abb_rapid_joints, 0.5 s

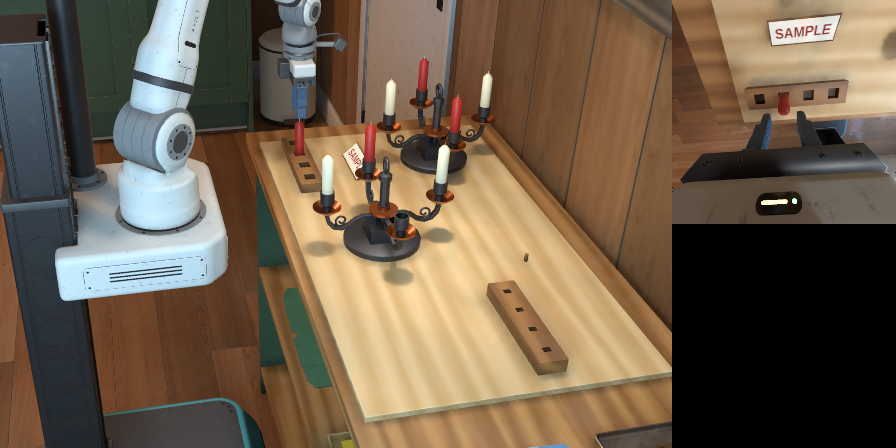R joints -43 20 118 0 41 43, 384 307 143, 0 0 -100, 0 -100 0, 36. Torso joints 489. Base. Camera -6 -1535 998, 22 83 -52, 97 -24 3
MoveAbsJ [-43.4,20.4,118.5,0.0,41.2,43.2], vmax, fine, tool0;
g_MoveTo 36.2;
Set_torso [488.7];
Set_base [0.0,0.0,0.0];

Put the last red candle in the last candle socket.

MoveAbsJ [-43.3,21.8,118.9,0.1,39.4,43.0], vmax, fine, tool0;
